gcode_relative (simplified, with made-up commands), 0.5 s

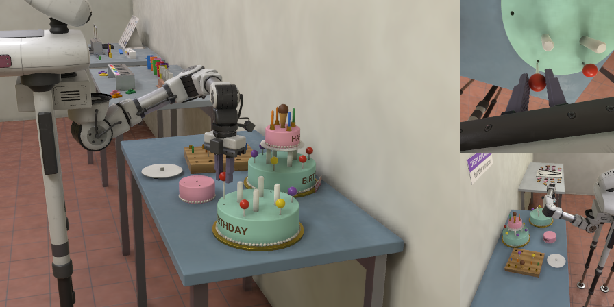R 567 -325 163, -2 -1 -100, 56 -83 -1, 24. Base. Camera 147 -1759 709, 28 91 -30, 96 -29 0

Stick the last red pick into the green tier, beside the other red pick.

G91 G1 X-1.0 Y-1.0 Z-7.7 A-0.2 B0.1 C0.0 S14.6
